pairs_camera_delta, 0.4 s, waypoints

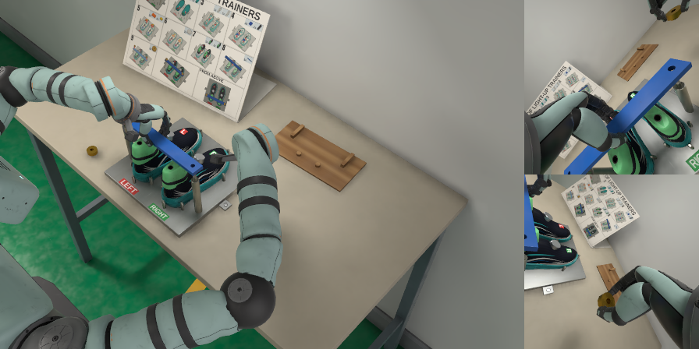R -4 -11 1319, -1 64 77, 23 -75 62, 11, tips 13 22 104, 13 55 105, 5 38 53. L -239 -83 1387, -1 64 77, -69 55 -47, 25, tips 13 -21 104, 18 -58 105, 4 -58 105. Base. Camera 1195, 1 -64 -77

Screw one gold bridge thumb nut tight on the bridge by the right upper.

R: position x=+0 y=+0 z=-1 grip=-11 thumb thumb_x=+1 thumb_y=+21 thumb_z=-7 index index_x=+4 index_y=-21 index_z=-8 middle middle_x=+0 middle_y=+0 middle_z=+0 | L: position x=+0 y=+3 z=+2 rotation rx=+0.1 ry=+0.0 rz=+0.0 grip=-15 thumb thumb_x=+1 thumb_y=-21 thumb_z=-6 index index_x=+0 index_y=+14 index_z=-4 middle middle_x=+0 middle_y=+8 middle_z=-3 | base forward=+0 left=+0 turn_left=+0.0
